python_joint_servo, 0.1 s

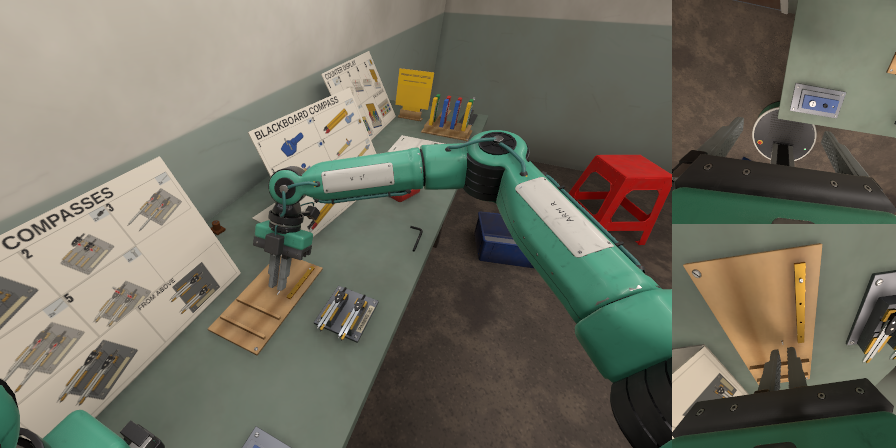R joints 107 52 -116 80 -53 72 105, 661 -335 38, -3 41 -91, -100 -6 1, 11. L joints 119 32 -92 105 118 -97 75, 492 92 238, 0 0 -100, 0 -100 0, 110. Torso joints 464. Base. Camera 325 53 579, 36 -70 -61, -89 -46 0
right.servo_j([1.872, 0.900, -2.030, 1.391, -0.933, 1.260, 1.840])
right.gripper.move(0.011)
left.servo_j([2.086, 0.551, -1.598, 1.838, 2.058, -1.685, 1.310])
left.gripper.move(0.110)
torso.move(0.464)
base.move(0.000, 0.000, 0.000)

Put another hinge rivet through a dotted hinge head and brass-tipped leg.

right.servo_j([1.788, 0.956, -1.956, 1.354, -0.788, 1.234, 1.758])
